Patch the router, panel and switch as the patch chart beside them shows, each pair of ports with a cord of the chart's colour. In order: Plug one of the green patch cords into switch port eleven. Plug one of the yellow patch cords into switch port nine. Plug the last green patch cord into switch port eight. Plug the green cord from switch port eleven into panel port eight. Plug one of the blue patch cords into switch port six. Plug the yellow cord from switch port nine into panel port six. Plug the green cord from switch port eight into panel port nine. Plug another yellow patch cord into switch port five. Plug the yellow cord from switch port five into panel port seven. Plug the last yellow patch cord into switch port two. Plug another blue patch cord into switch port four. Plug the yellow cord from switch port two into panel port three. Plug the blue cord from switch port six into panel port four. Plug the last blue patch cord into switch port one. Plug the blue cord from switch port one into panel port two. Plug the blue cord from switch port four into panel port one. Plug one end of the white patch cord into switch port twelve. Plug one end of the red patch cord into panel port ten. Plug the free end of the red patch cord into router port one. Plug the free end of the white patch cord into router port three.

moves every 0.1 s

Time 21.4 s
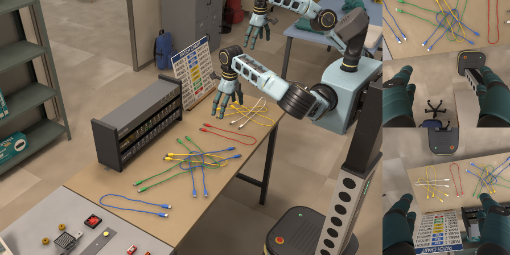C537 R572682657500600500434500425112t519434631i519566631m481566631r481434631e643656655 L533709561500600500566500575112t519566631i519434631m481434631r481566631e582666504

R502500500 L502499500
R502497500e498500498 L502497500
R503491500e499493499 L502490500e499491501
R503482500e499484499 L502481500e499483501
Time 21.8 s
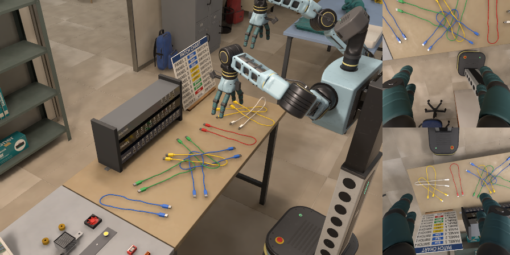C537 R572680657500600500434500425112t519434631i519566631m481566631r481434631e643656655 L533708561501600500566500575112t519566631i519434631m481434631r481566631e582666504

R503473500e496481498 L502473500e499476501
R503468500e493480496 L502468500e499473501
R502469500e494479497 L502469500e499472501
R502471500e496476498 L501470500e499472501
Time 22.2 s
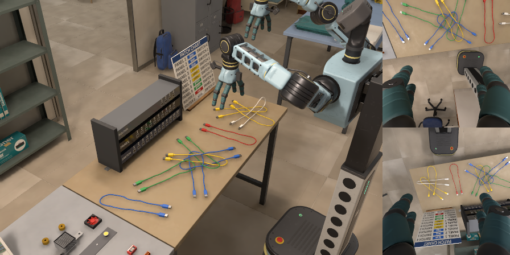C537 R572669657500600500434500425112t519434631i519566631m481566631r481434631e642648654 L533697561500600500566500575112t519566631i519434631m481434631r481566631e582657504

R502473500e498475499 L501472500e499472501
R502474500e499474499 L502473500e499473501
R503478500e503470503 L502478500e499475499
Re504476504 L503486500e499483499
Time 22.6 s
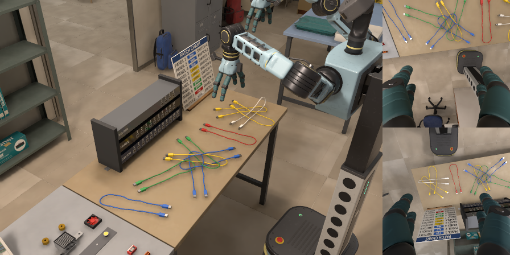C537 R572661657500600500434500425112t519434631i519566631m481566631r481434631e642638654 L533689561501600500566500575112t519566631i519434631m481434631r481566631e582647504

R503494500
hold
hold
L501499500
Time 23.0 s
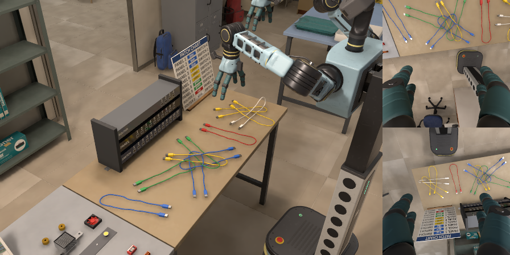C537 R572660657500600500434500425112t519434631i519566631m481566631r481434631e643635655 L533688561501600500566500575112t519566631i519434631m481434631r481566631e582645504

hold
hold
R503501500499499501500
R501504499497496501500
R499508498493491501500
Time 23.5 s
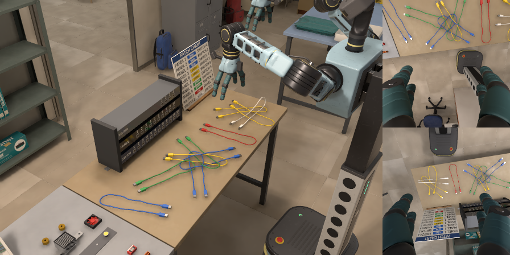C537 R572661657500600499436499424112t519434631i519566631m481566631r481434631e643635656 L533688561500600500566500575112t519566631i519434631m481434631r481566631e582645504

R497514496487485502500
R495518493482479504500
R494522489477474508500e504506525
R494523485472470512500e506508529
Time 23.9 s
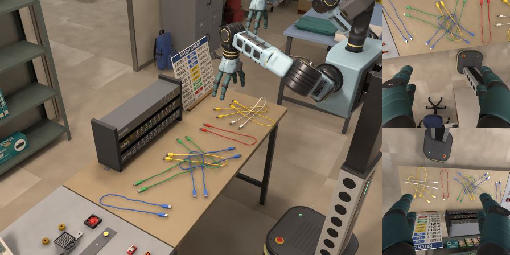C537 R569667654498598480455481413112t519434631i519566631m481566631r481434631e643637662 L533688561501600500566500575112t519566631i519434631m481434631r481566631e582645504

R495521482467468517500e508511535
R496517478463467523500e510516541
R496511477459468530500e513521544
R497503478457473537500e517525548
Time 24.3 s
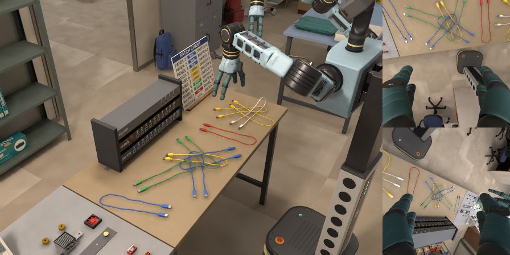C537 R567673646493580440499440420112t519434631i519566631m481566631r481434631e647641675 L533688561501600500566500575112t519566631i519434631m481434631r481566631e582645504

R499493483456479544500e522529550
R500484491457488549500e527534551
R501477502459499552500e532538549
R502474515462510551500e537541546
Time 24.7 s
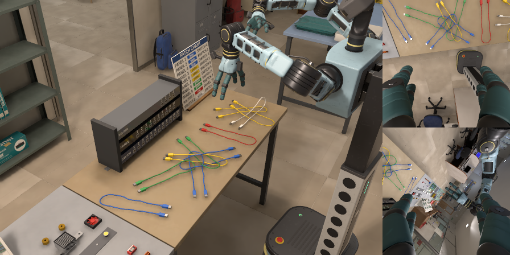C537 R565668641476530408551423462112t519434631i519566631m481566631r481434631e656651692 L533688562501600500566500575112t519566631i519434631m481434631r481566631e582645504

R504475528467521549500e543545543
R507481540474531544500e548545538
R510491549482539537500e554545532
R515504553490543527500e559543525 L502499500
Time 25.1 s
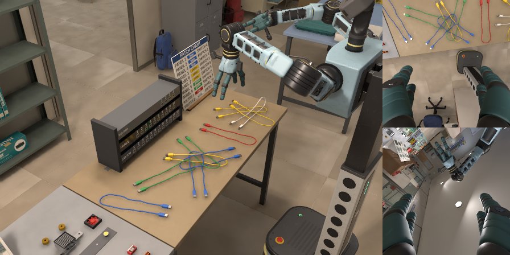C537 R566660653446478419577447464112t519434631i519566631m481566631r481434631e672666706 L533688562501600500566499575112t519566631i519434631m481434631r481566631e582645504

R519523557497545514500e562544518
R519565575500547491500e569548510 Le499499501
R526613591499547468500e575548501
R545650594497543450500
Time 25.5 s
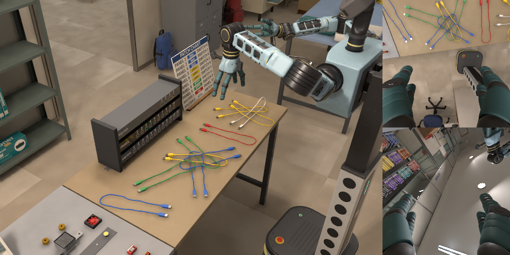C537 R570678679411478460545446429112t519434631i519566631m481566631r481434631e695682711 L533688561501600500566499575112t519566631i519434631m481434631r481566631e582645504

R573662586499537442500
R601652575504531440500e579508474
R620623565508525442500e574491469
R629591550508518443500
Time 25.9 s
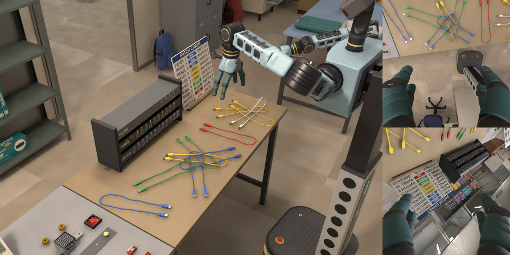C537 R594727705406535496480439423112t519434631i519566631m481566631r481434631e723687703 L533688562501600500566500575112t519566631i519434631m481434631r481566631e582645504

R631563535505512446500
R627543519502507450500e542464467 Le499500501
R619527506499503454500e532461469
R608514496496500458500e522459473
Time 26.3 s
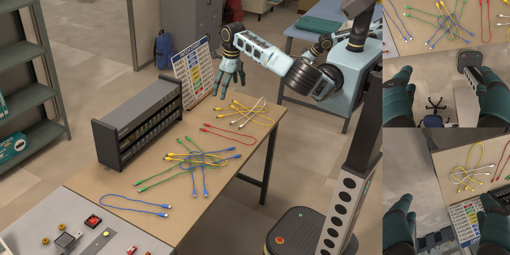C537 R645751717450586511438473426112t519434631i519566631m481566631r481434631e741675691 L533688562501600500566500575112t519566631i519434631m481434631r481566631e582645504

R595504490494498463500
R580497486494497468500
R565493486494498474500
R549492488495498480500e502480488
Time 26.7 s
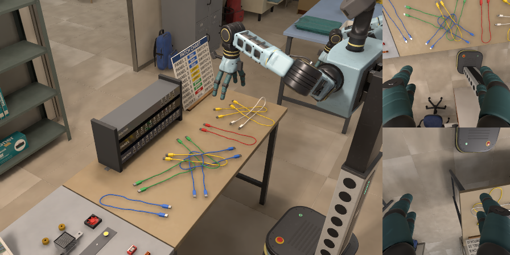C537 R676752713487599504434494425112t519434631i519566631m481566631r481434631e746664683 L533688562501600500566500575112t519566631i519434631m481434631r481566631e582645504

R534493491496499486500
R519496495497499492500
hold
hold
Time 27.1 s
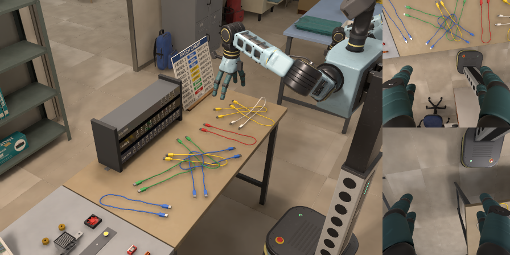C537 R685750710500600500435500424112t519434631i519566631m481566631r481434631e746660680 L533688562500600500566500575112t519566631i519434631m481434631r481566631e582645504

hold
R500499500
hold
L501500500
L502503503503500499500
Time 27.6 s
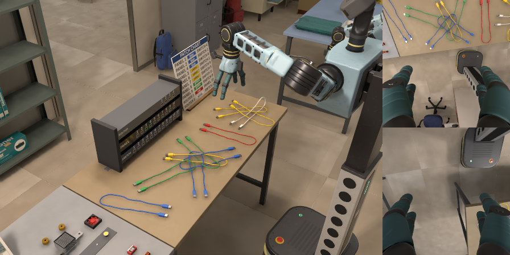C537 R685750710500600500435500424112t519434631i519566631m481566631r481434631e746660680 L533688562500600500566500575112t519566631i519434631m481434631r481566631e582645504

L505509512508499496500e499504498
L510516523515497492500e497508496
L516522537523494487500e495513495
L522524550530490481500e492520493
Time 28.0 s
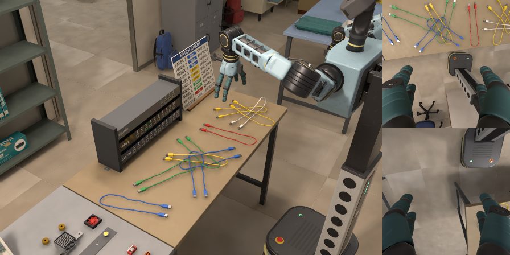C537 R685750710500600500435500424112t519434631i519566631m481566631r481434631e746660680 L536693569508599515563483576112t519566631i519434631m481434631r481566631e581648503

L527522563537486475500e489525493
L530515573541480468500e487530493
L529505580544473460500e486534494
L523495581543466451500
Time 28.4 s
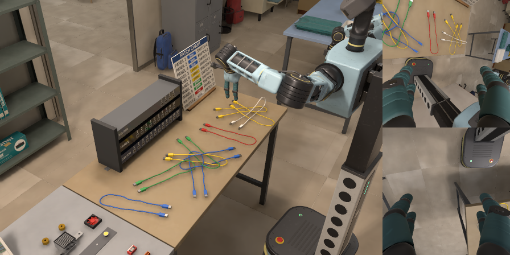C537 R685750710500600500435500424112t519434631i519566631m481566631r481434631e746660680 L546698594531574560532433567112t519566631i519434631m481434631r481566631e577657501

L512489578539459441500
L499493571532454432500
L488509563521451423500
L484535553508450417500
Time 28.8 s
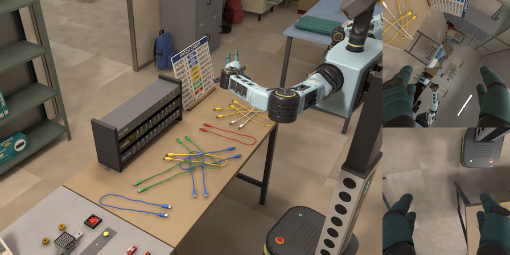C537 R685750710500600500435500424112t519434631i519566631m481566631r481434631e746660680 L547695621524518595445422529112t519566631i519434631m481434631r481566631e570671502

L486558543495453420500
L488564531485457435500
L490559518477463454500e484528517
L497553506469470468500e484516519
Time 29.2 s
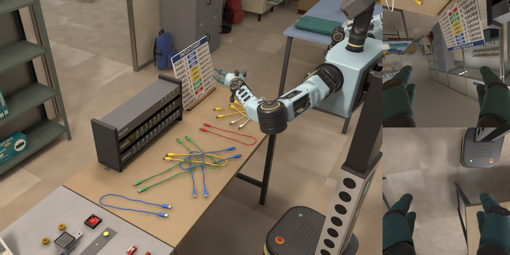C537 R685750710500600500435500424112t519434631i519566631m481566631r481434631e746660680 L541714634485523596401490487112t519566631i519434631m481434631r481566631e564685507

L511553495463479475500e483506521
L526552484459486479500e484504521
L537547474457493481500e484500523
L544541464456498484500e485498524
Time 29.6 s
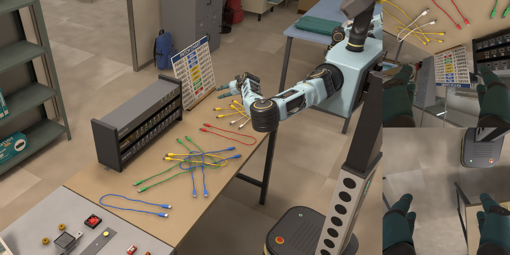C537 R685750710500600500435500424112t519434631i519566631m481566631r481434631e746660680 L546733630480567572406507467112t519566631i519434631m481434631r481566631e559687514

L546531457457503486500e487498522
L543522453458506489500e487497521
L539513452462508491500e489495520
L531506455466508494500e489492518
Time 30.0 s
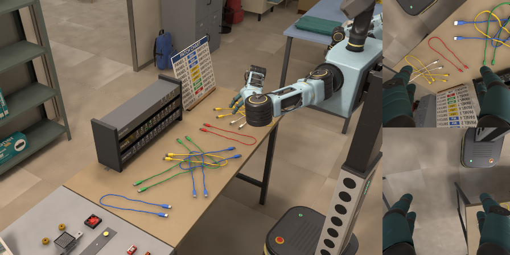C537 R685750710500600500435500424112t519434631i519566631m481566631r481434631e746660680 L562743614494595532405504469112t519566631i519434631m481434631r481566631e555685521

L524501460472508496500e492492515
L518498467478507497500
L512497476484505498500
L507498486
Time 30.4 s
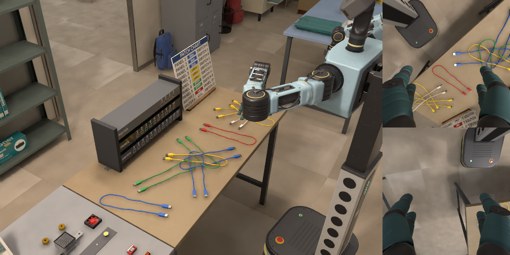C537 R685750710500600500435500424112t519434631i519566631m481566631r481434631e746660680 L569743601499600504403500476112t519566631i519434631m481434631r481566631e553683524

L503499494496501499500
hold
hold
hold
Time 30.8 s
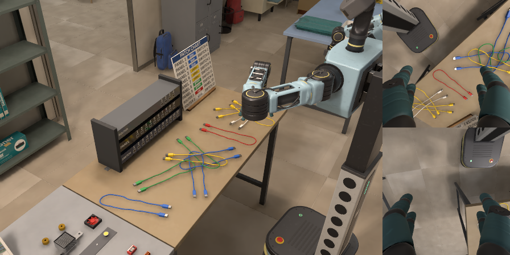C537 R685750710500600500435500424112t519434631i519566631m481566631r481434631e746660680 L570743600500600500403500477112t519566631i519434631m481434631r481566631e552683525

hold
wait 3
B502500501
B508502503
L500500499 B518504506
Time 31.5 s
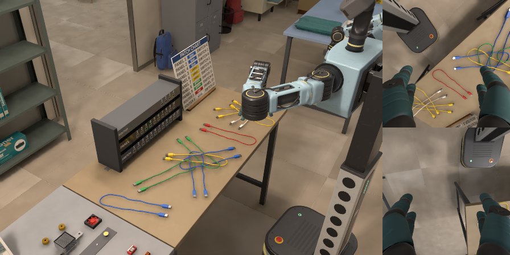C537 R683750711499600500435499424112t519434631i519566631m481566631r481434631e744660681 L568742600500600500403500476112t519566631i519434631m481434631r481566631e552683525

B529506509
B538507512
B545509515
B551511517
